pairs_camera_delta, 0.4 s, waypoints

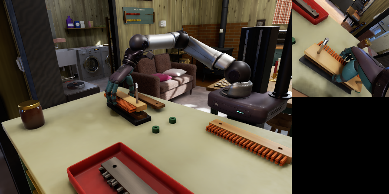R -94 6 761, 5 93 36, -74 28 -61, 74, tips 15 2 124, 20 92 126, 4 90 125, -13 89 123, -28 88 109. Base. Camera 1294, -4 -93 -35

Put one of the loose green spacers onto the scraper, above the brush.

position x=+13 y=-84 z=-40 rotation rx=+0.0 ry=+0.5 rz=+0.2 grip=+6 thumb thumb_x=+0 thumb_y=-3 thumb_z=+0 index index_x=+1 index_y=+2 index_z=+0 middle middle_x=+0 middle_y=+4 middle_z=+0 ring ring_x=+1 ring_y=+6 ring_z=-1 little little_x=+0 little_y=+8 little_z=-2 | base forward=+0 left=+0 turn_left=+0.0
